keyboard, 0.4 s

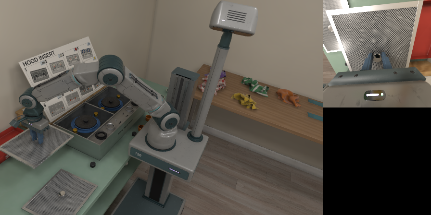R -436 825 833, 0 100 -1, -92 0 40, 27. Base. Camera 1834, 9 56 83, 99 -16 0

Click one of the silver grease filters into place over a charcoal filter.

> d62 r6 w93 x27
